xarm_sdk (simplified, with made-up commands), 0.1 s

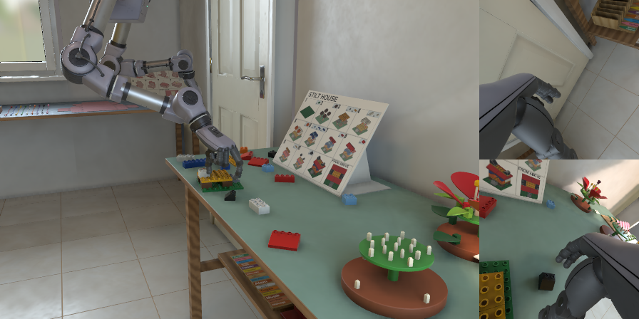R 310 -480 77, 1 1 -100, 81 -58 0, 76, tips 15 1 124, 25 92 126, 5 92 125, -11 40 66, -27 38 59. L 218 358 152, -47 26 -85, -88 -3 48, 96, tips 15 12 123, 26 -105 124, 5 -106 125, -16 -106 122, -39 -101 104. Base. Camera 203 -1639 428, 13 96 -26, 99 -13 0
right.set_servo_cartesian([310.1, -479.6, 76.7, 180.0, -0.6, 54.5])
right.set_gripper_position(676)
right.move_thumb(14.7, 0.9, 124.4)
right.move_index(24.6, 92.4, 125.7)
right.move_middle(5.0, 92.1, 125.4)
right.move_ring(-11.3, 39.8, 65.5)
right.move_little(-27.1, 37.8, 59.1)
left.set_servo_cartesian([218.0, 357.9, 151.5, 150.7, 13.8, -96.0])
left.set_gripper_position(850)
left.move_thumb(15.0, 12.0, 123.1)
left.move_index(25.9, -105.4, 124.4)
left.move_middle(5.0, -106.2, 125.3)
left.move_ring(-16.1, -106.3, 121.7)
left.move_little(-39.4, -100.6, 104.0)
base.move(0.0, 0.0, 0.0)

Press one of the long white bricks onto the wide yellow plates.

right.set_servo_cartesian([319.6, -499.2, 75.7, 179.7, -0.2, 45.5])
right.move_thumb(14.9, 1.0, 124.4)
right.move_index(24.9, 93.0, 125.7)
right.move_middle(5.0, 92.3, 125.4)
right.move_ring(-11.5, 39.8, 65.6)
right.move_little(-27.1, 37.8, 59.2)
left.set_servo_cartesian([218.0, 358.0, 151.6, 150.6, 13.7, -96.0])
left.move_little(-39.7, -102.0, 103.2)
